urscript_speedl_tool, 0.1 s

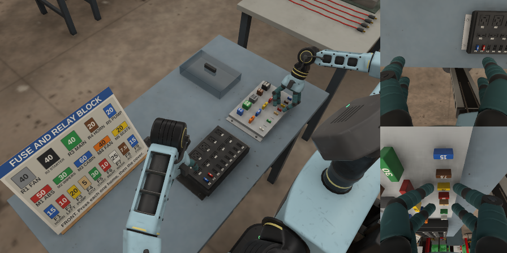R 358 981 793, -30 89 -34, 75 0 -67, 27, tips 19 -22 131, 19 22 131, -19 21 131, -19 -21 131. L -55 772 367, 0 100 0, 66 0 75, 112, tips 19 66 131, 19 -66 131, -19 -66 131, -19 66 131. Base. Camera 1026, -1 82 58, 100 2 0

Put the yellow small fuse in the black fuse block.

speedl(in_tool([0.000, 0.000, 0.000, 0.00, 0.00, 0.00]), a=5) # right
rq_move(221) # right
set_thumb([0.000, 0.111, 0.000]) # right
set_index([0.000, -0.115, 0.000]) # right
set_middle([0.000, -0.104, 0.001]) # right
set_ring([0.000, 0.107, 0.004]) # right
speedl(in_tool([0.000, 0.000, 0.000, 0.00, 0.00, 0.00]), a=5) # left
rq_move(0) # left
set_thumb([0.000, 0.000, 0.000]) # left
set_index([0.000, 0.000, 0.000]) # left
set_middle([0.000, 0.000, 0.000]) # left
set_ring([0.000, 0.000, 0.000]) # left
set_base([0.000, 0.000, 0.00])
